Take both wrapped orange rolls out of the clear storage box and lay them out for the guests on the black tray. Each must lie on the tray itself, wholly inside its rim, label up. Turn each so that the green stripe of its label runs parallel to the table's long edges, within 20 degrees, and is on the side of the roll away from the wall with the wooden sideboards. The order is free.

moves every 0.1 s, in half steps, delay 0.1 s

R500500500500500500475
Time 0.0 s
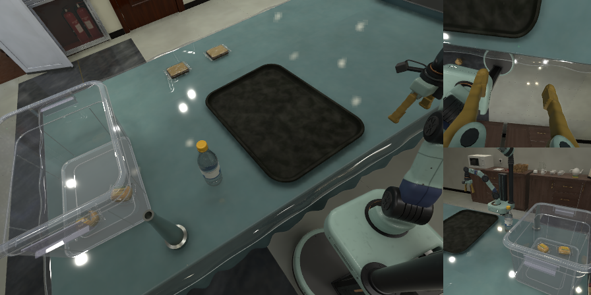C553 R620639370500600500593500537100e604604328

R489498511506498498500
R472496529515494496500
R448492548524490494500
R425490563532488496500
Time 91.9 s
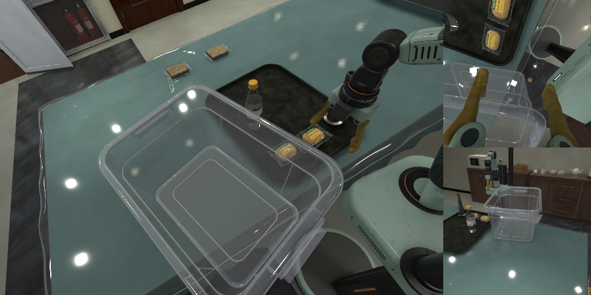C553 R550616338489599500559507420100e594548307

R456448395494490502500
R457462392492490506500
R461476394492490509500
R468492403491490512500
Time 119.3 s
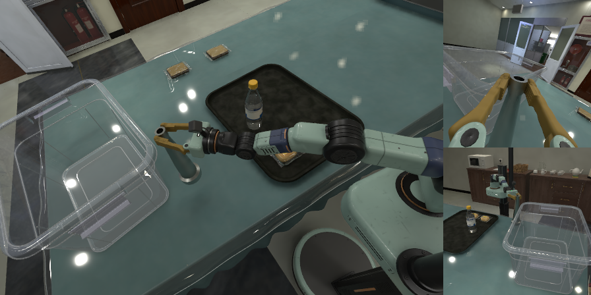C553 R439607346403496526526500597027e544596318

R502540499e500540500
R502532499499500498500e502534499
R503518500e502524499
hold
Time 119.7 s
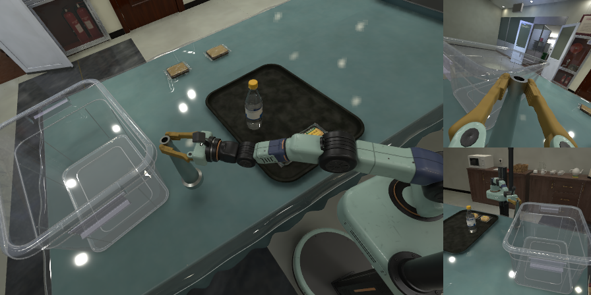C553 R439616346403496526526500597027e544604318

hold
hold
hold
hold
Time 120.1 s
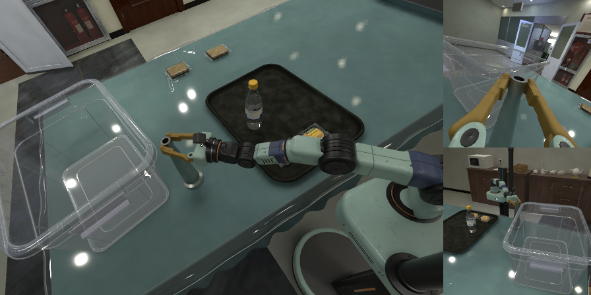C553 R439617346403496526526500597027e544606318

R491500492
R482500483502496499500
R479500473500494500500
R483500465500494500500
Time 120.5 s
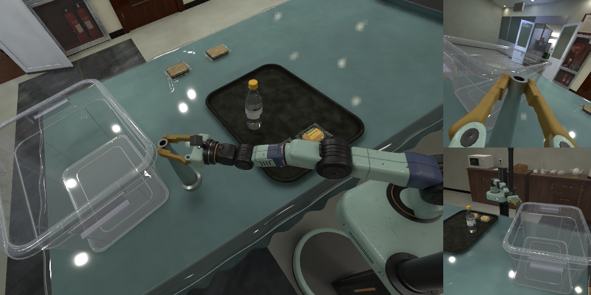C553 R437617344403497524524499597027e543609318

R488500461500494500500
R491498459500492500500
R493498458501492502500
R493498458501492502500
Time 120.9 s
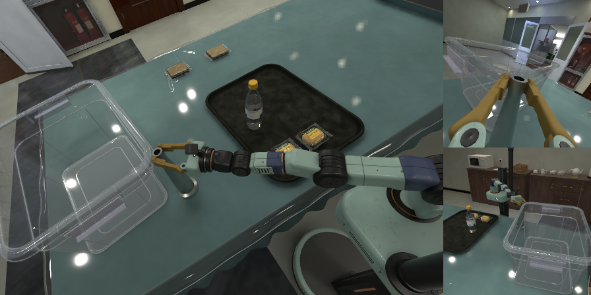C553 R434617337402497519519500598027e542617315

R493500458500492500500
R495498458500492500500
R495498458500494500500
R495498458500494500500
